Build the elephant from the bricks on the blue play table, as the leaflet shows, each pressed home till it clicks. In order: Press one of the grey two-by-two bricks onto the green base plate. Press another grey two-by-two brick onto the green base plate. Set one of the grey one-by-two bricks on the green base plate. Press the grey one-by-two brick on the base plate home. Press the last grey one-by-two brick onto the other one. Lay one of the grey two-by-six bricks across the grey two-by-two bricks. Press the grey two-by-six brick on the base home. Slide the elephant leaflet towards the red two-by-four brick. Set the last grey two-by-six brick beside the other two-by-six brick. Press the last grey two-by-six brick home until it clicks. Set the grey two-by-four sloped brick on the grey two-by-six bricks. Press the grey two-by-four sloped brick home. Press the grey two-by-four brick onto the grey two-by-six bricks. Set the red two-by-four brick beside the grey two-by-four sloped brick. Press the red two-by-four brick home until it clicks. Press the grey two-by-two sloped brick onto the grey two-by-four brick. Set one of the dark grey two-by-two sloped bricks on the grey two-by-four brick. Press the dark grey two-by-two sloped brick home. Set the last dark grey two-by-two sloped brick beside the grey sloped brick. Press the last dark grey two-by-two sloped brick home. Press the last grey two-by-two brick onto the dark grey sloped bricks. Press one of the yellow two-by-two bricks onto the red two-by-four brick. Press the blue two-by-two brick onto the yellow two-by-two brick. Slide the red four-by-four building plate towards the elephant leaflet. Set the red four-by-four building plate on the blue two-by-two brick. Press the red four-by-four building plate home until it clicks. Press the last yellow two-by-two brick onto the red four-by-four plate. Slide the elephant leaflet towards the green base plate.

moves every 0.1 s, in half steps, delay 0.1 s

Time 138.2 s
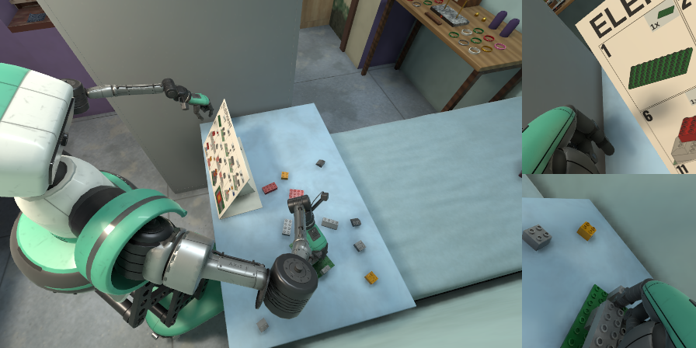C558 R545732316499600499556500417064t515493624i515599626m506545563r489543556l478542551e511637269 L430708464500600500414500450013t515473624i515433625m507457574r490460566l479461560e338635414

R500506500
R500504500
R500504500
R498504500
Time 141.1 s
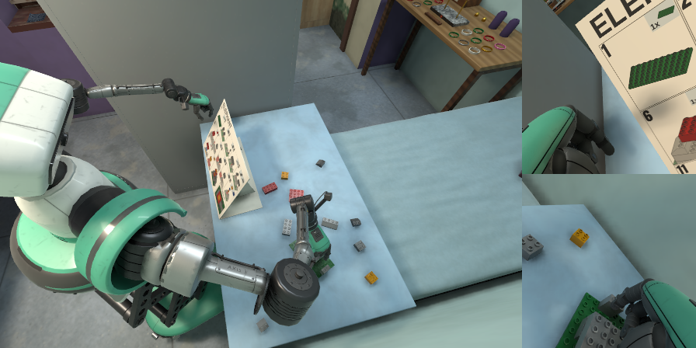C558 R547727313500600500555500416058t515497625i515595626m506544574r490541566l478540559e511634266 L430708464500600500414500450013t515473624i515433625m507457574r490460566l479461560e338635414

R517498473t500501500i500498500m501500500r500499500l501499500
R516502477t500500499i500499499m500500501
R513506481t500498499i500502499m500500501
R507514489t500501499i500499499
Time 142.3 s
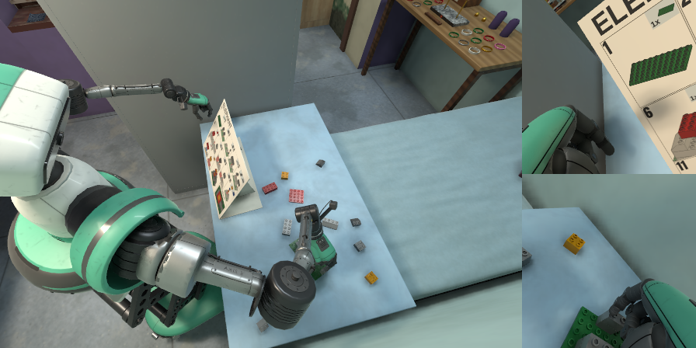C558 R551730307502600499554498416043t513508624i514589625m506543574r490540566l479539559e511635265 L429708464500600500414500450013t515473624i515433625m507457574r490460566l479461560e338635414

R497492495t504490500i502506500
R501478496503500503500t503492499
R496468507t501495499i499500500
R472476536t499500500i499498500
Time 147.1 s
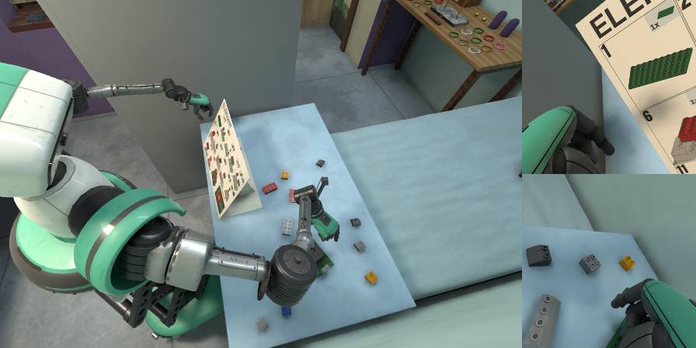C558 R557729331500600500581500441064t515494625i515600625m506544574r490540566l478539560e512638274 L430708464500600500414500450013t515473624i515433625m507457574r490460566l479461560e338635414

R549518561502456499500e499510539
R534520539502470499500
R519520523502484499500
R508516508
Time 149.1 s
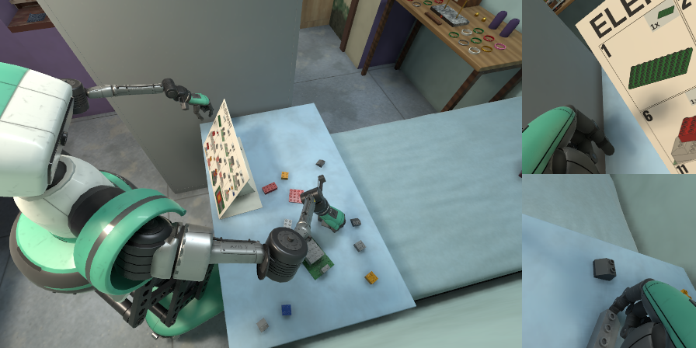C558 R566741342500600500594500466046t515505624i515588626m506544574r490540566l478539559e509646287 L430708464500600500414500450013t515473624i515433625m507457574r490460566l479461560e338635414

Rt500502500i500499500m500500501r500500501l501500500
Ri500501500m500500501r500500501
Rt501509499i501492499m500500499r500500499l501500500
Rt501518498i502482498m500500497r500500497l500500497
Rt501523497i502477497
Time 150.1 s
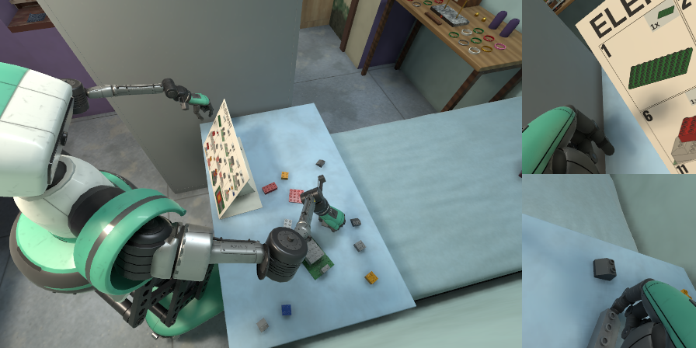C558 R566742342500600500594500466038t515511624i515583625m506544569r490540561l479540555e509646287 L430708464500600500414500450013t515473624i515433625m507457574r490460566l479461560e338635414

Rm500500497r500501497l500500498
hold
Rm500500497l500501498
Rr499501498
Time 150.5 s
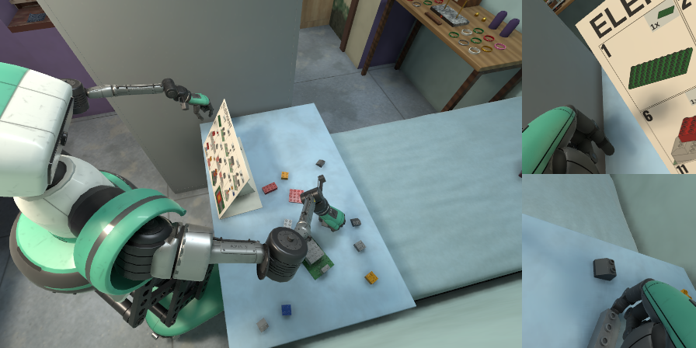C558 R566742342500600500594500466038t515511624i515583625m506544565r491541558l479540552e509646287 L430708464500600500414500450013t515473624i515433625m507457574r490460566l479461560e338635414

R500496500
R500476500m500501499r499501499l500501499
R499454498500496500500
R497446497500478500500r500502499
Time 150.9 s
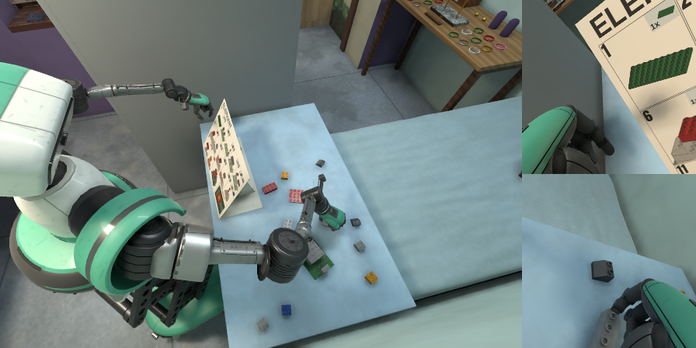C558 R566739342500600500594500466038t515511624i515583625m506544563r490542556l478541551e510646286 L430708464500600500414500450013t515473624i515433625m507457574r490460566l479461560e338635414

R491454494500456502500
R488464491500438502500
R488470489500430500500
R488474489502428500500
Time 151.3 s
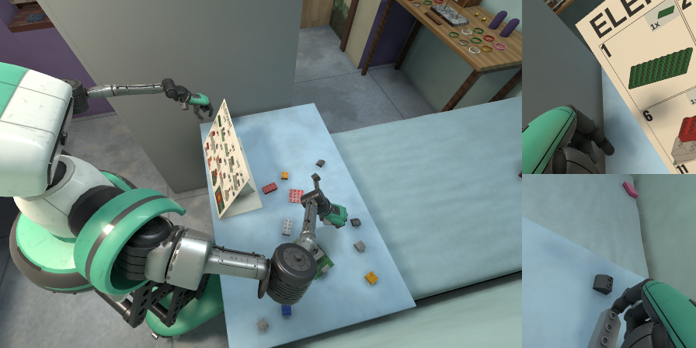C558 R565730340500600499600500498038t515511624i515583625m506545563r490543556l478542550e512638275 L430708464500600500414500450013t515473624i515433625m507457574r490460566l479461560e338635414

R488476489501426502500
R486476488501426502500
R486474488502428500500
R486476488500434500500
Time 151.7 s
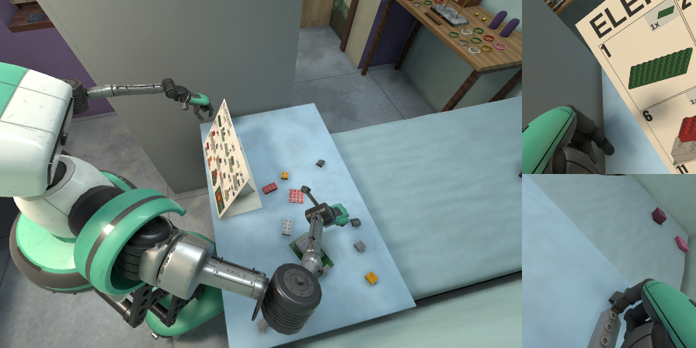C558 R562725339500600499591501542038t515511624i515583625m506545563r490543556l478542550e511631263 L430708464500600500414500450013t515473624i515433625m507457574r490460566l479461560e338635414

R488478491500438500500
R490482491500444502500
R492484492502448500500
R492484492502452500500
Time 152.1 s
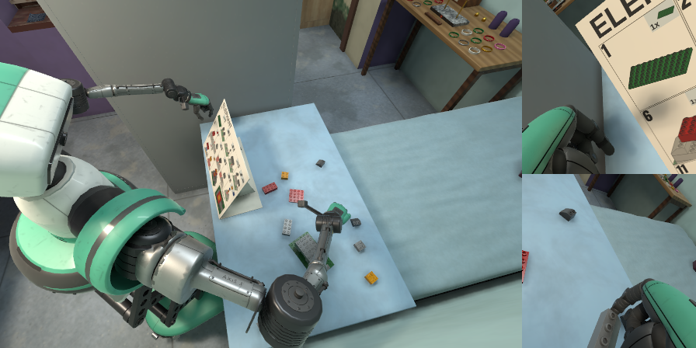C558 R559721336500600499560501580038t515511624i515583625m506545563r490543556l478542550e510626257 L430708464500600500414500450013t515473624i515433625m507457574r490460566l479461560e338635414

R492484492500452500500
R490484491500448500500
R486486490500444500500
R484484490500440500500
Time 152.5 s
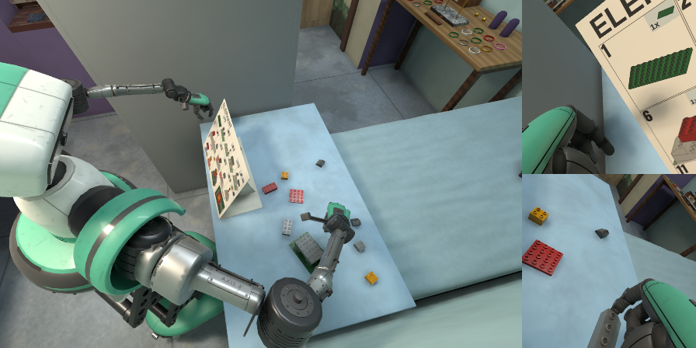C558 R557718334500600499529500596038t515511624i515583625m506545563r490543556l478542550e509625256 L430708464500600500414500450013t515473624i515433625m507457574r490460566l479461560e338635414

R480482489500432502500
R479482486501428502500
R479486485502426500500
R477490484500426500500e508510527
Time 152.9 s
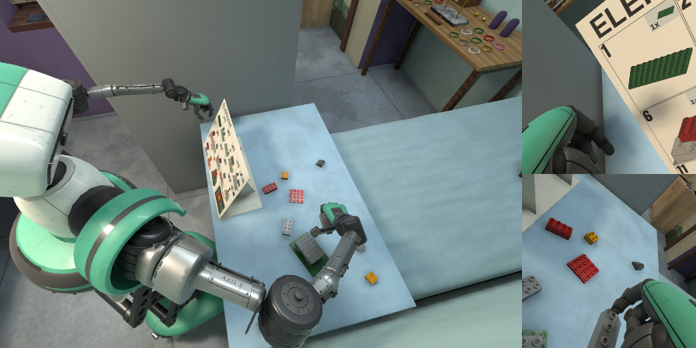C558 R553714332500600500482500598038t515511624i515583625m506545563r490543556l478542550e510626257 L430708464500600500414500450013t515473624i515433625m507457574r490460566l479461560e338635414

R477494484498426500500e510510533
R477496484500426500500
R476504482500426502500
R478508482498426501500
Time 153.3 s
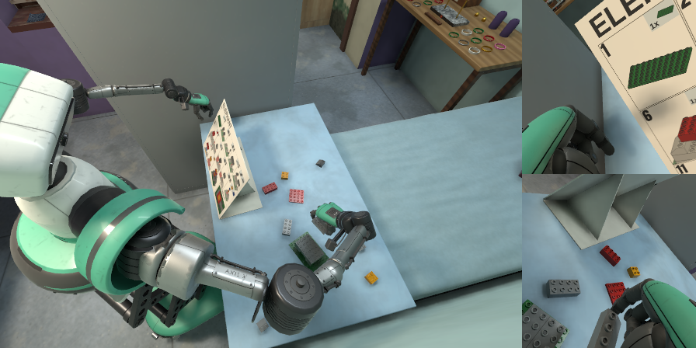C558 R549713329501600501435500576038t515511624i515583625m506545563r490543556l478542550e511628263 L430709464500600500414500450013t515473624i515433625m507457574r490460566l479461560e338635414

R478512482498426500500
R480514483498428500500
R479516485500428500500
R481516485500426500500
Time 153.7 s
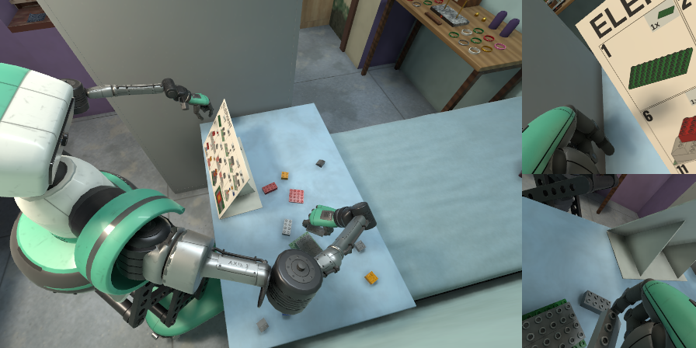C558 R545715325501600501408500540038t515511624i515583625m506545563r490543556l478542550e513632270 L430708464500600500414500450013t515473624i515433625m507457574r490460566l479461560e338635414

R481516485498426500500e502506535
R481518485498428500500e503502532
R481518487500428500500
R482518487500434500500
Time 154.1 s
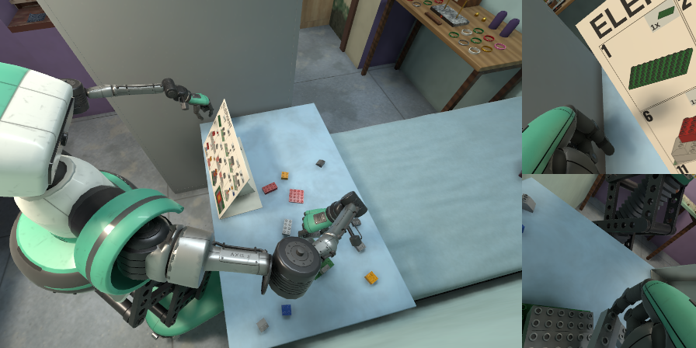C558 R541719323501600501401501489038t515511624i515583625m506545563r490543556l478542550e513634277 L430708464500600500414500450013t515473624i515433625m507457574r490460566l479461560e338635414

R486516490500440500500
R490518491498456500500
R491520494498472500500
R495516497500486500500
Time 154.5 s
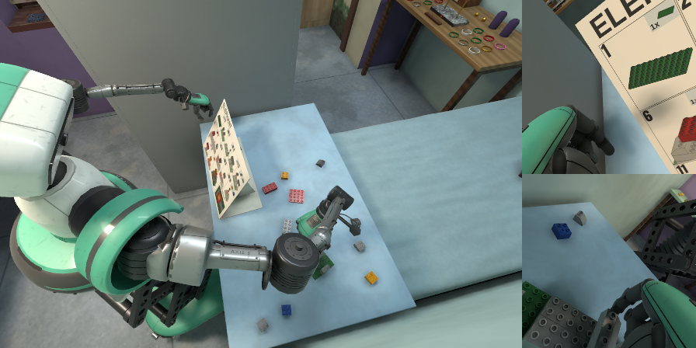C558 R538723320500600501415501448038t515511624i515583625m506545563r490543556l478542550e513635280 L430708464500600500414500450013t515473624i515433625m507457574r490460566l479461560e338635414

hold
hold
hold
R500506498
R500514498
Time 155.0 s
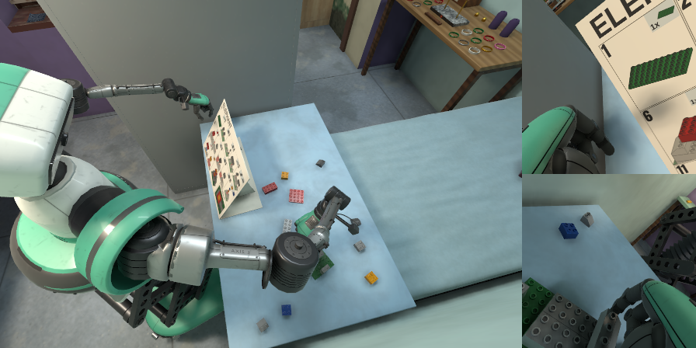C558 R537725320500600501417501444038t515511624i515583625m506545563r490543556l478542550e513636280 L430708464500600500414500450013t515473624i515433625m507457574r490460566l479461560e338635414

R498518500
R498516500
R498512500
R500508500
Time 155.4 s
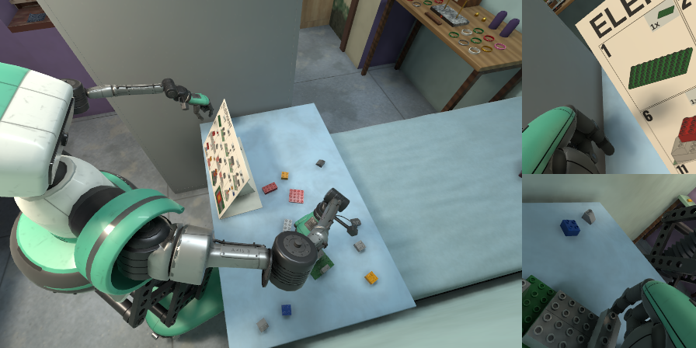C558 R537728320500600501417501445038t515511624i515583625m506545563r490543556l478542550e513637282 L430708464500600500414500450013t515473624i515433625m507457574r490460566l479461560e338635414

R500506500
R500506500
hold
R500504500
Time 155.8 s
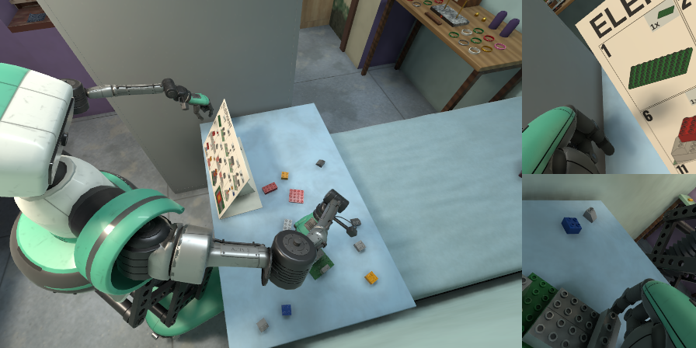C558 R537730320500600501417501445038t515511624i515583625m506545563r490543556l478542550e513638282 L430708464500600500414500450013t515473624i515433625m507457574r490460566l479461560e338635414

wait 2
R500500500t501518498i502481498
Rt500506500i501494500
Rt500499500i500501500
R500494500t500499500i500501500
R500470500t500498500i500502500
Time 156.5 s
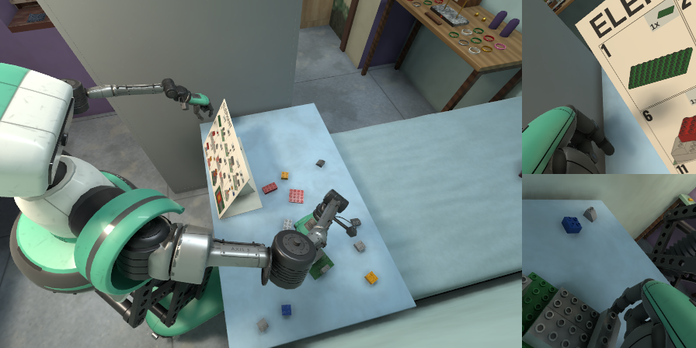C558 R537730320500600501417501445040t515510624i515585625m506545563r490543556l478542550e513638283 L430708464500600500414500450013t515473624i515433625m507457574r490460566l479461560e338635414

R497446497t500498500i500502500
R475452484t500494500i500505500m500500502r500499501l500499501
R454478470498502500500t500494500m500499506r500499502l501497503
R452500468t500496500r500498506l500499504
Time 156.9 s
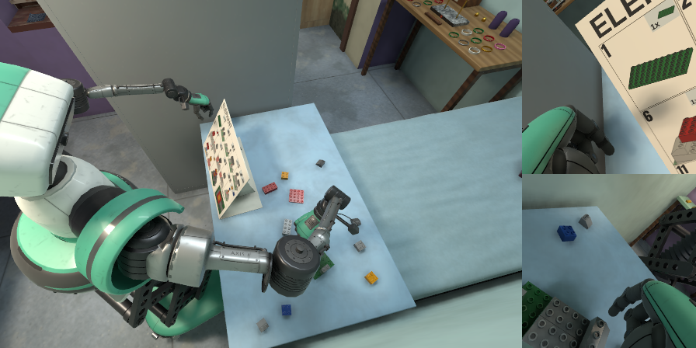C558 R535722319500600501417501444045t515507624i515588625m506545563r490543556l478542551e513634277 L430708464500600500414500450013t515473624i515433625m507457574r490460566l479461560e338635414

R467506475m500500506r500499504l500499504
R482512487500500502500m500500506r500499507l500500506
R493520496r500499505
R498530500
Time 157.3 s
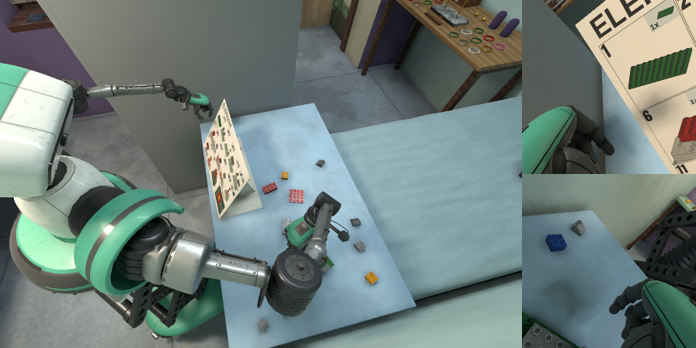C558 R528723314501600500416501445050t515503624i515591625m506544571r490541561l478540556e513632270 L430708464500600500414500450013t515473624i515433625m507457574r490460566l479461560e338635414

R500536500m500500501r500500502e501510521
R500538498m500500501r500500501l501500501
R502538499t499503501
Rt498504501
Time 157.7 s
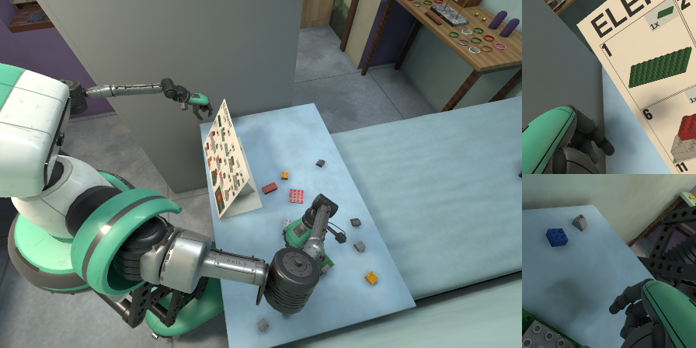C558 R527726314503600502416504446052t516500624i515591625m506544574r490540566l478539559e513632271 L429708464500600500414500450013t515473624i515433625m507457574r490460566l479461560e338635414

R505532497t498505501
R505508497
R504482499t498506501
R504470501
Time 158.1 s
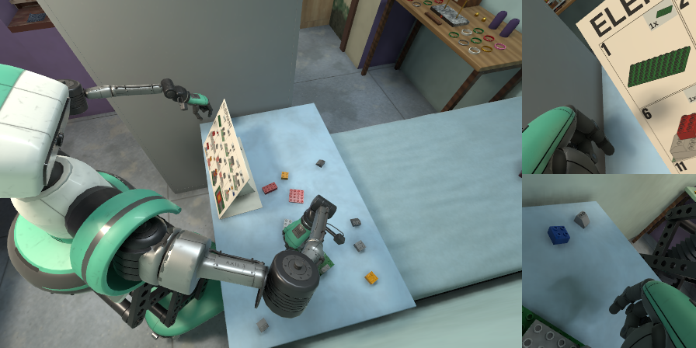C558 R528726314505600503416506445052t515500624i515591625m506544574r490540566l479539560e513632270 L429708464500600500414500450013t515473624i515433625m507457574r490460566l479461560e338635414

R505466505t500502500
R529480524t501499500
R557494545t501498500
R548502539
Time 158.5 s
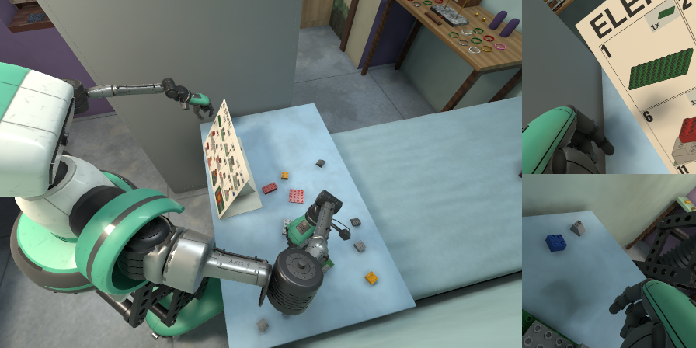C558 R529721315501600500416501445047t514505625i515591625m506544574r490540566l479539560e513632272 L430708464500600500414500450013t515473624i515433625m507457574r490460566l479461560e338635414

R522502518
hold
R498498500
R496498501500502498500t500501500i500497500
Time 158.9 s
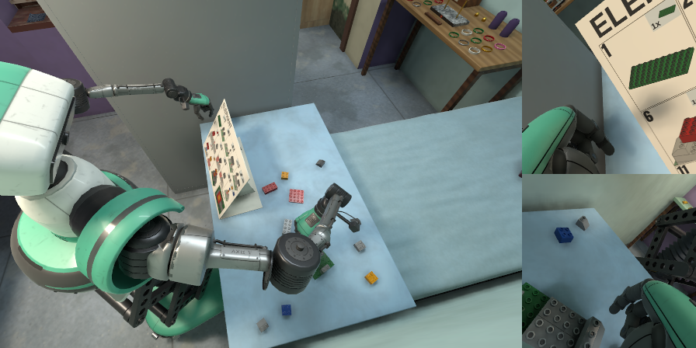C558 R537721320500600500416500445049t515503625i515591625m506544574r490540566l479539560e513634279 L430709465500600500414500450013t515473624i515433625m507457574r490460566l479461560e338635414

R491496512500512500500t500503500i500495500
R482494522500524500500i500495500
R470494538500542500500t500503500i500496500
R457498549500554500500t500503500
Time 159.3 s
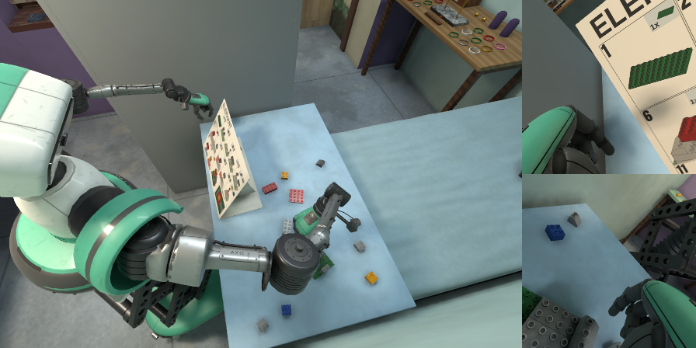C558 R535721323500600500412500452045t515505625i515586625m506544574r490540566l479539560e513634279 L430708464500600500414500450013t515473624i515433625m507457574r490460566l479461560e338635414

R454516554500564500500t500503500
R455534551500568500500t501505500i501493500m500500499r500500499l500500499e497508495
R463546542502562500500t500500499i501500500m500499500r500500501l500499500
R471546534502552500500t500503500i500496500m500499500r500499500
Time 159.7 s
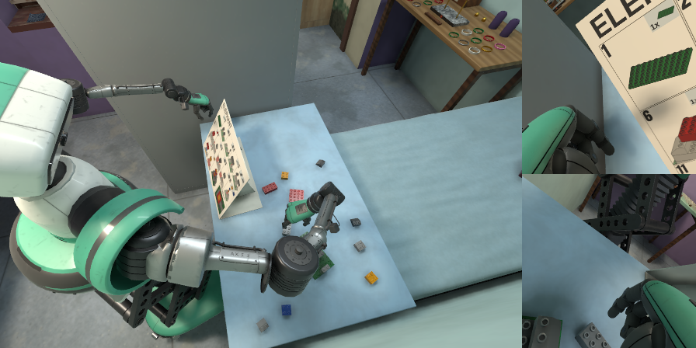C558 R526723333500600499400500493040t515509625i515583625m506544574r490540566l479539559e513636278 L430708464500600500414500450013t515473624i515433625m507457574r490460566l479461560e338635414

R481542520502536500500t500499500i500503500m500500501r500500501l500500501
R489534512502520500500
R495520503502508499500i500503500
hold
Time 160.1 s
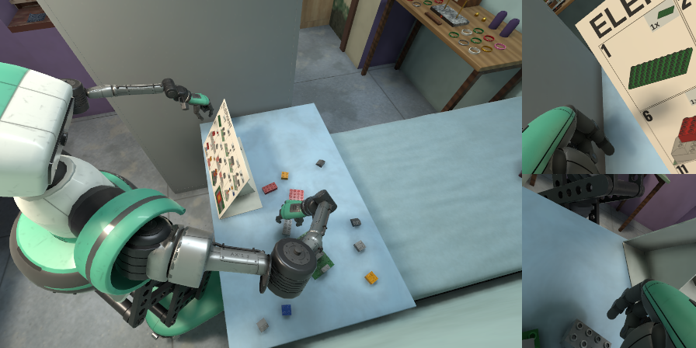C558 R522732338500600500402500520038t515510625i515583625m506543575r490540566l479539560e512639278 L430708464500600500414500450013t515473624i515433625m507457574r490460566l479461560e338635414

R500500498500500500500
hold
hold
R499514498500502500500t500503500i500497500
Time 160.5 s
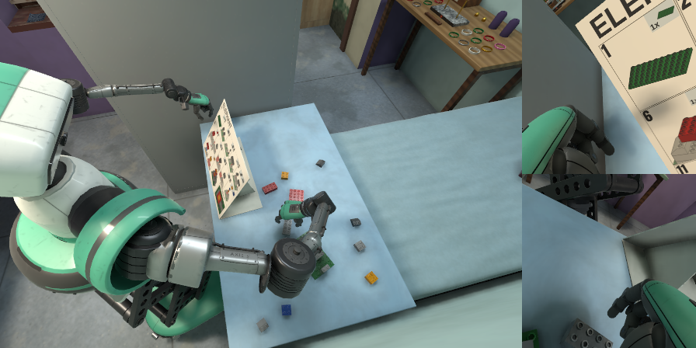C558 R522733339500600500402500521039t515510625i515584625m506544575r490540567l479539560e512639278 L430708464500600500414500450013t515473624i515433625m507457574r490460566l479461560e338635414

R499530494500504500500t500508500i500491500
R497534495t500512500i500488500
R499528498t500511500i500488500
R500518500t500510500i500488500
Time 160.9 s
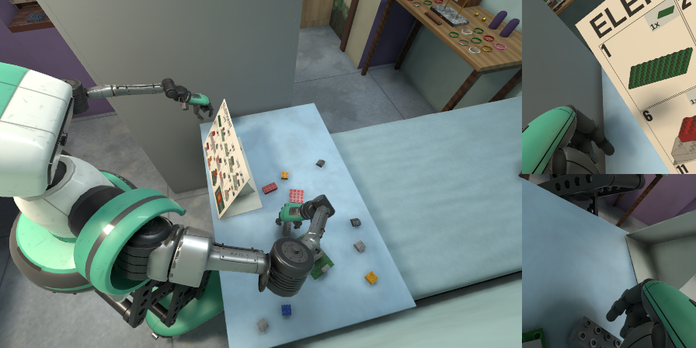C558 R522738338500600500403500523029t515516625i515576625m506544575r490540567l479539560e511642279 L430708464500600500414500450013t515473624i515433625m507457574r490460566l479461560e338635414

R500510500t500509500i500495500
Rt500503500i500495500
Rt500503499i500495499m500500499r500500499l500500499
Rt501511497i502486496m500500497r500500497l500500498
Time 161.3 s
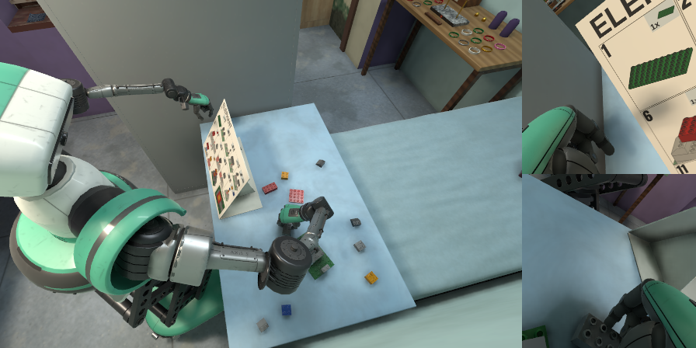C558 R522740338500600500403500523017t515524625i515568626m506544575r490540567l479539560e511643281 L430708464500600500414500450013t515473624i515433625m507457574r490460566l479461560e338635414

Rt502520494i503479493l501500497
Rt502522493i504478492m500500497r500500497
Rt502523493i503478492m500500497r500500497l501501497
R500500500m500500497r500500497
Rm500500497r500500497l500500498
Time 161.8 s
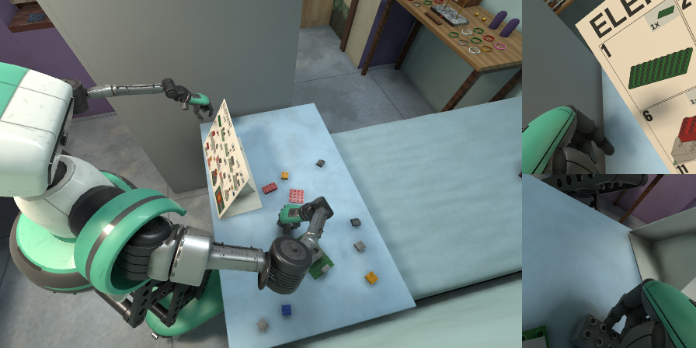C558 R522740338500600500403500523015t515525624i516566625m506544571r490540563l479539557e511643281 L430708464500600500414500450013t515473624i515433625m507457574r490460566l479461560e338635414

Rm500500497r500500497l500500498
hold
Rm500500497r500501497l500501498
hold
Rm500500497l500501498
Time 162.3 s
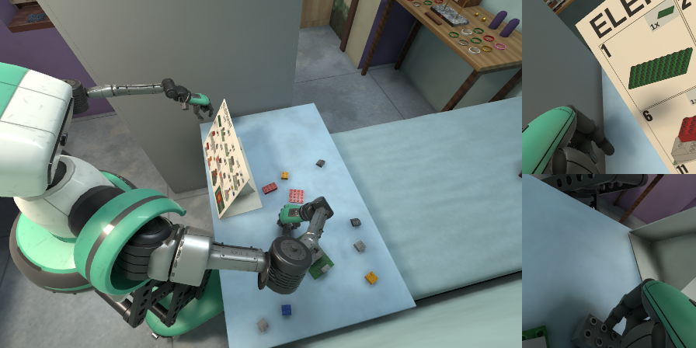C558 R522740338500600500403500522015t515525624i515566625m507544567r490540559l479540554e511643281 L430708464500600500414500450013t515473624i515433625m507457574r490460566l479461560e338635414

Rm500501498r500501498e497506495
Re492518490
Re489526487
Rm500501499r499502499l500501499e485530486
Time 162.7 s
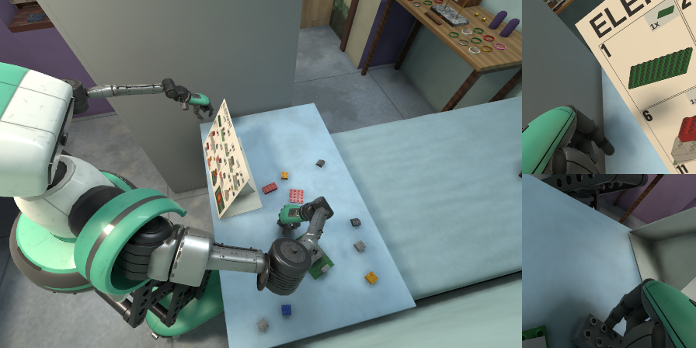C558 R522740338500600500403500522015t515525624i515566625m507544564r490541557l478541552e510645280 L430708464500600500414500450013t515473624i515433625m507457574r490460566l479461560e338635414

Re485532486
Re482532487
R498502500e482532489
Re480532491
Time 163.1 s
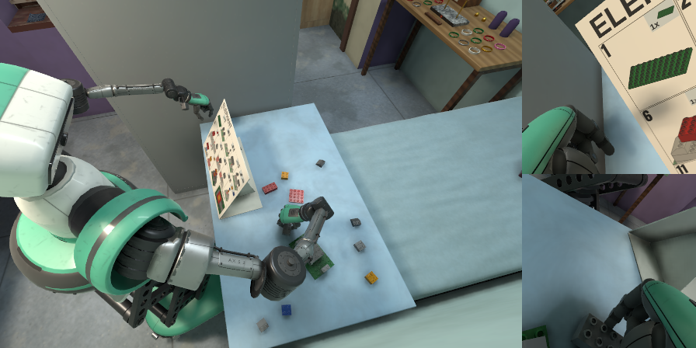C558 R522740338500600500403500522015t515525624i515566625m507545563r490543556l478542551e507651277 L430708464500600500414500450013t515473624i515433625m507457574r490460566l479461560e338635414

Re477536492
Re474538496
Re473538500
Re471538501
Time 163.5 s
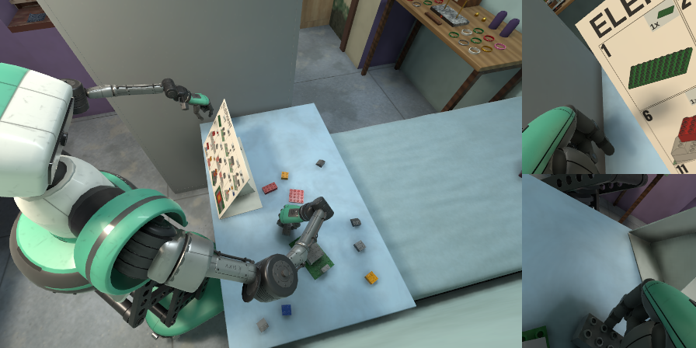C558 R522740338500600500403500522015t515525624i515566625m507545563r490543556l478542551e502658276 L430708464500600500414500450013t515473624i515433625m507457574r490460566l479461560e338635414

R498502500e468540504
Re467540508
Re466540514
Re463540518
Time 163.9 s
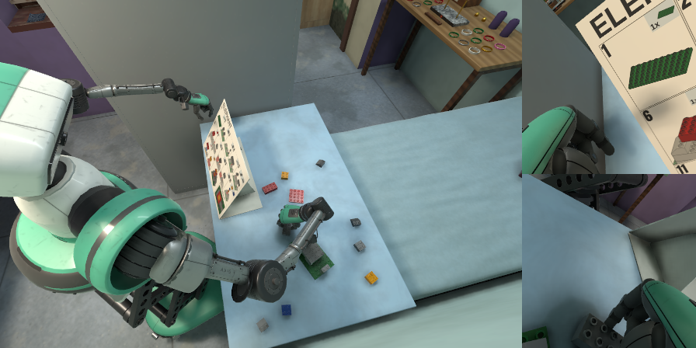C558 R522740338500600500403500523015t515525624i515566625m507545563r490543556l478542551e496666276 L430708464500600500414500450013t515473624i515433625m507457574r490460566l479461560e338635414

Re462538521
R498502501e463536526
Re469526525
hold
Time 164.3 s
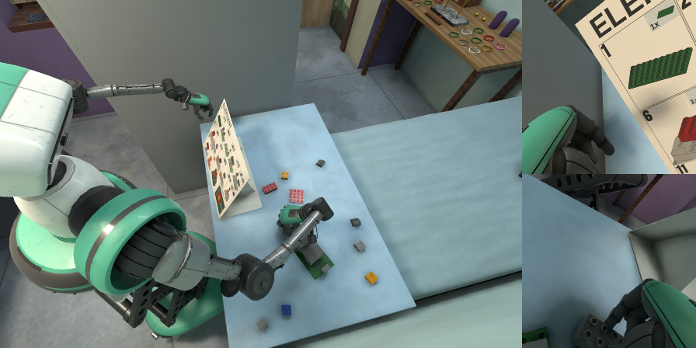C558 R522740338500600500403500523015t515525624i515566625m507545563r490543556l478542551e489674280 L430708464500600500414500450013t515473624i515433625m507457574r490460566l479461560e338635414

hold
hold
R500480502
R500460500500502500500e509494482
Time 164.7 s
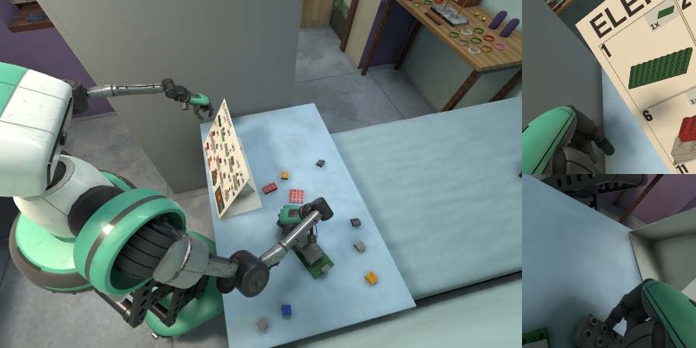C558 R522740338500600500403500523015t515525624i515566625m507545563r490543556l478542551e487675282 L430708464500600500414500450013t515473624i515433625m507457574r490460566l479461560e338635414

R507444496500518500500e511490464
R512442486500534502500
R518444478500552502500
R523452473500562500500
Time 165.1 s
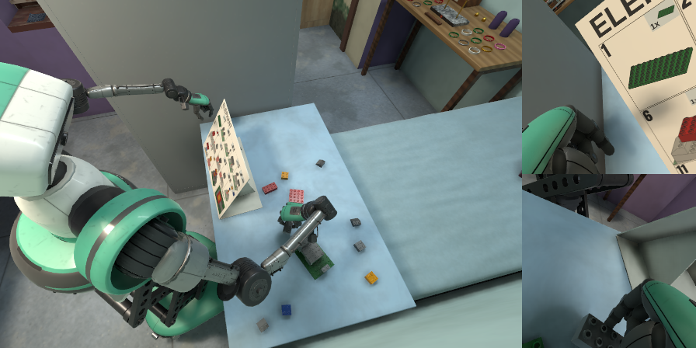C558 R523731336500600500406500534015t515525624i515566625m507545563r490543556l478542551e488674276 L430708464500600500414500450013t515473624i515433625m507457574r490460566l479461560e338635414

R526456471500568500500
R524458469500568500500
R525460467500568500500
R527462465498568500500
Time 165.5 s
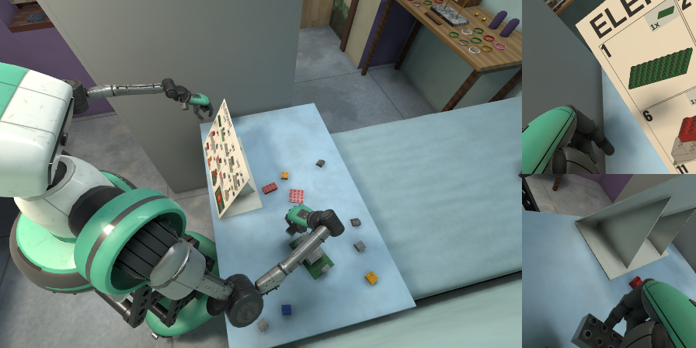C558 R527722331500600500427500568015t515525624i515566625m507545563r490543556l478542551e482676265 L430708464500600500414500450013t515473624i515433625m507457574r490460566l479461560e338635414

R529466464498568501500
R530470462500568500500
R532478461500568500500t501522493e452518484
R533484457500568500500
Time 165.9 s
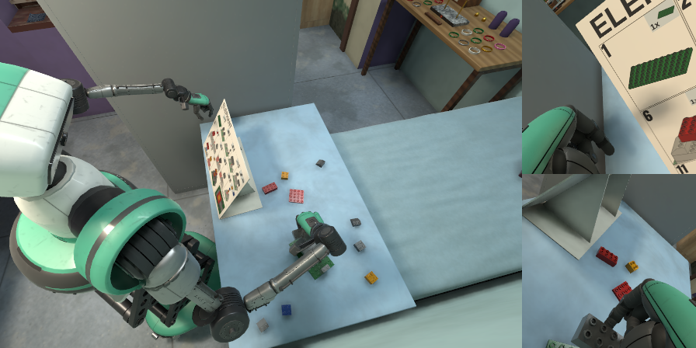C558 R532714324499600500467500594015t515525624i515566625m507545563r490543556l478542551e473678258 L430708464500600500414500450013t515473624i515433625m507457574r490460566l479461560e338635414

R535494457498568500500
R534504455498568500500
R533516457498568500500
R531522458498568500500
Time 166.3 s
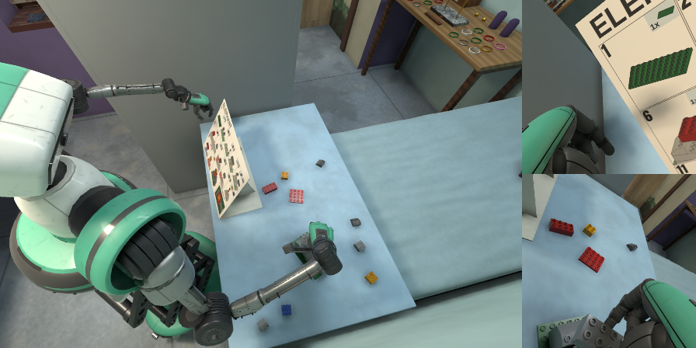C558 R540712314499600500521500598015t514525624i515566625m507545563r490543556l478542551e464681256 L430708464500600500414500450013t515473624i515433625m507457574r490460566l479461560e338635414

R530526462498568500500
R529528464500566500500e458520527
R524528469500558498500
R521524474499548498500e476510515
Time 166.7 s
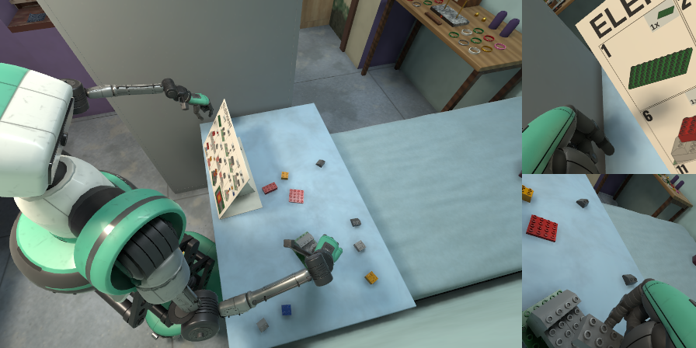C558 R546716306499600500560500580015t514525624i515566625m507545563r490543556l478542551e455684259 L430708464500600500414500450013t515473624i515433625m507457574r490460566l479461560e338635414

R514524483498532500500e488500497
R509526490498520500500e494496490
R503518495
hold
